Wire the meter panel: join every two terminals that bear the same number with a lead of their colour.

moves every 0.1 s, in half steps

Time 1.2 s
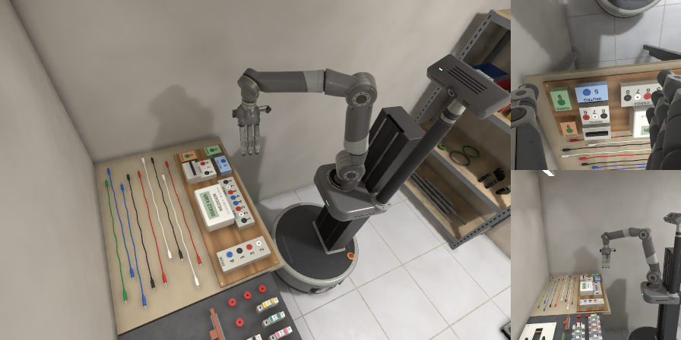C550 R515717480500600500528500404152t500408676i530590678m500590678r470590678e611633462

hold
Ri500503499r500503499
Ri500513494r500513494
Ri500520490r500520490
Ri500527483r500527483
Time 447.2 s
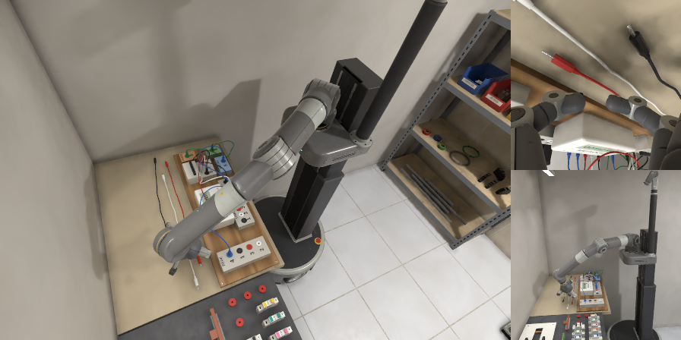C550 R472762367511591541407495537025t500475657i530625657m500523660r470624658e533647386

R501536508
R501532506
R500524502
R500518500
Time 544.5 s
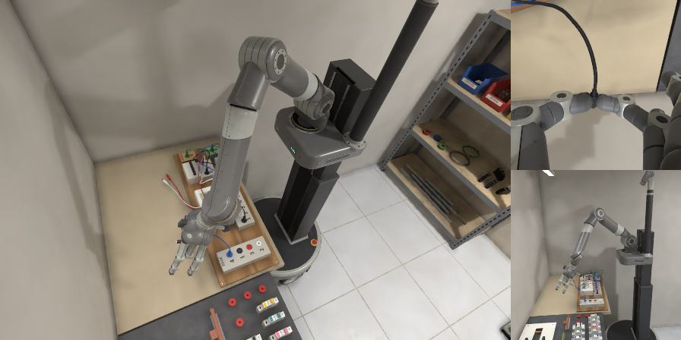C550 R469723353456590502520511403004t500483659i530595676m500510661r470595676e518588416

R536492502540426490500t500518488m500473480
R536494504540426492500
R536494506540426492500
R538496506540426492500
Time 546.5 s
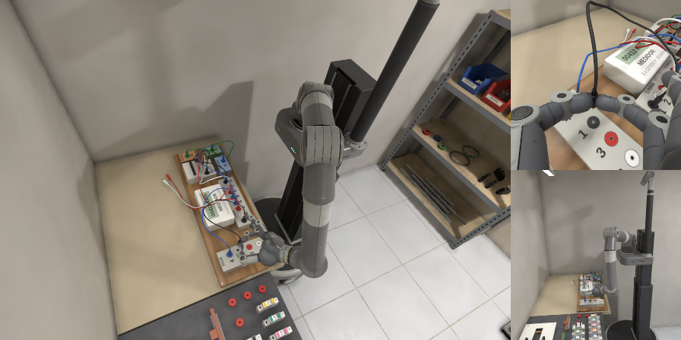C550 R517743364418542539541496591004t500483659i530595676m500510661r470595676e559623375

R504542503t500512492i500496502m500483489r500496502
R502522500t500513491i500498501m500481488r500498501
Rt500510493i500498501m500486491r500498501
Rt500509494i500501500m500487493r500501500
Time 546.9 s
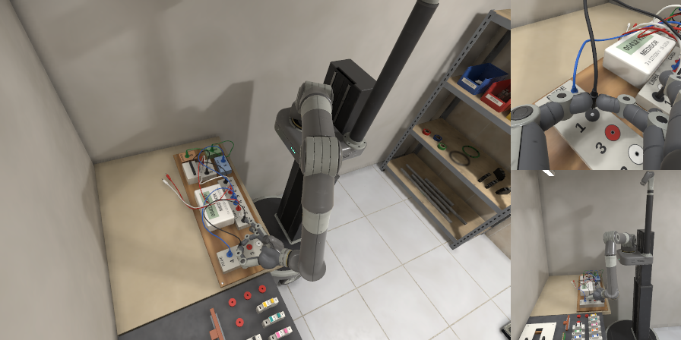C550 R517748365418542539542497591004t500483659i530592677m500510661r470592677e560628373

hold
Rr500501499
R500502500
R504506499
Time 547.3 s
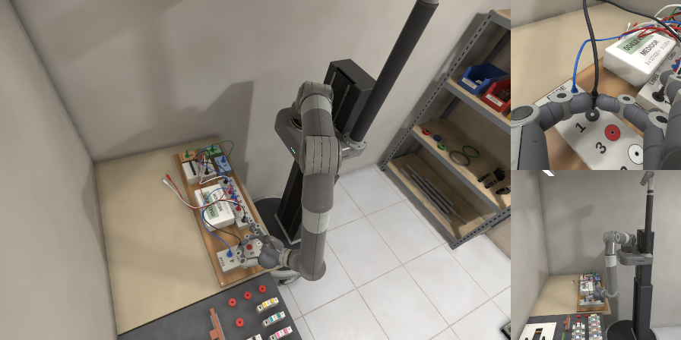C550 R517748365418542539541497591004t500483659i530593677m500510661r470593677e560628373

R509512497
R507512497
R502508498i500501499m500487492r500501500
R498506500
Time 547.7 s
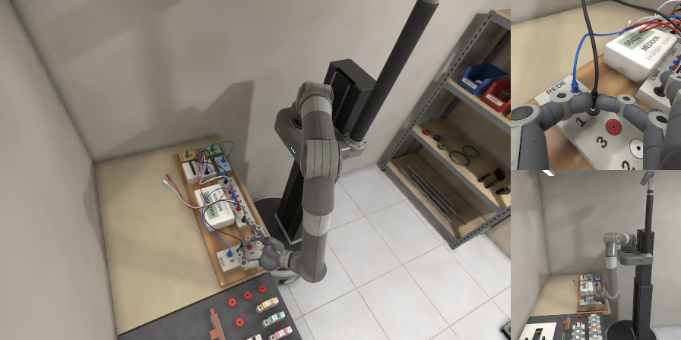C550 R519751364418542539541497591004t500483659i530593677m500510661r470594676e561630373

R498506502
hold
R500504502
R498504502
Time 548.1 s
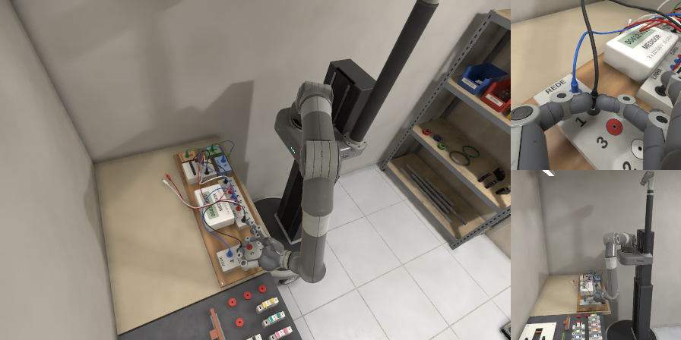C550 R518752364418542539541497591004t500483659i530594676m500510661r470594676e561631373

R498504502
hold
R500502500
Re492502501
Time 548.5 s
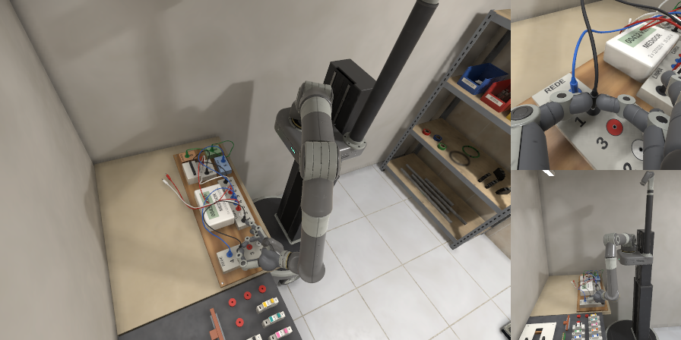C550 R518753364418542539541497591004t500483659i530594676m500510661r470594676e561632373

hold
hold
hold
R500502500
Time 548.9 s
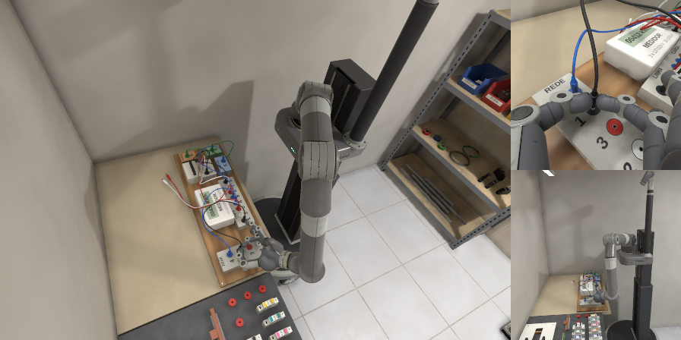C550 R518753364418542539541497591004t500483659i530594676m500510661r470594676e560632373

hold
R500502500t500510493m500486491
R500504500t500512492m500483489
Rt500513491m500481487
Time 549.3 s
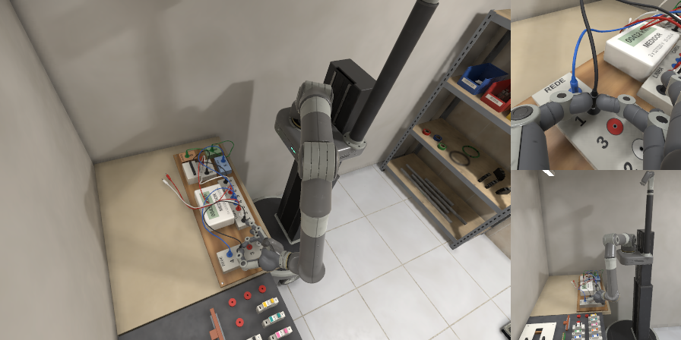C550 R518753364418542539541497591004t500483658i530594676m500511661r470594676e560632372

R500504500t500515490m500478485
Rt500516489m500476483
R500506500t500518487m500474481
hold
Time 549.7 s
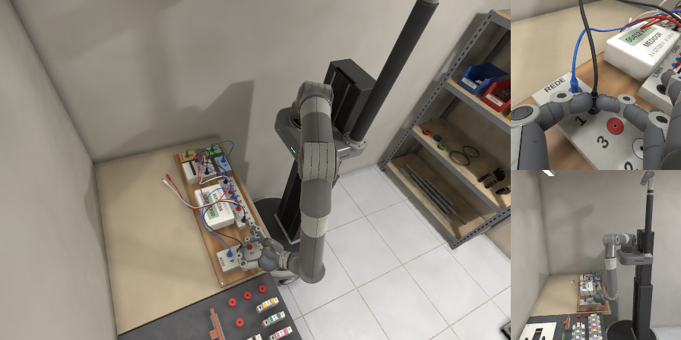C550 R518753364418542539542497591004t500483658i530594676m500511661r470594676e560633372

R500506500
R500508502
R500508502
hold
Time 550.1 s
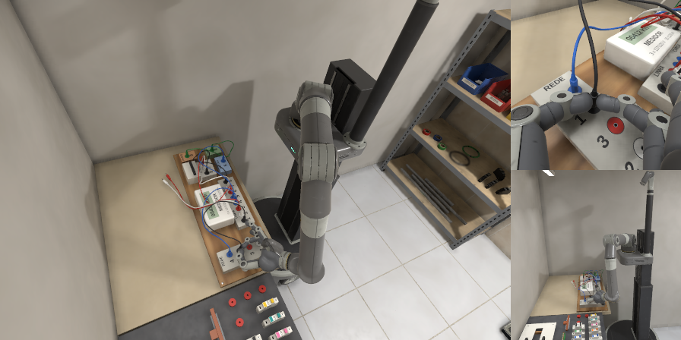C550 R518754364418542539542497591004t500483658i530594676m500511661r470594676e560633372

hold
R500504500
hold
Rt500509494m500485491
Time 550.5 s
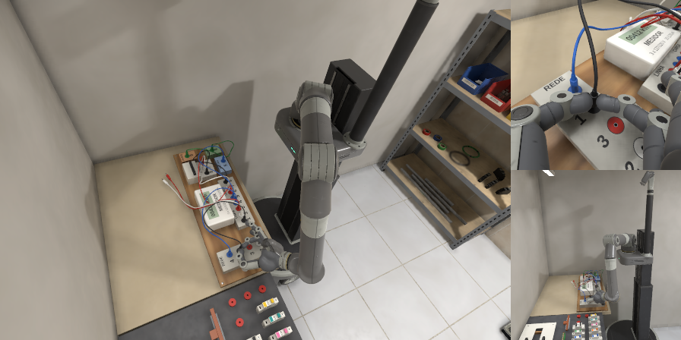C550 R518754364418542539542497591004t500483658i530594676m500511661r470594676e560633372

R500502500t500499500m500499500
R498498502t500498500m500501500
R495492503498500502500t500497500m500503500
R491486505495502503500t500496500m500505500
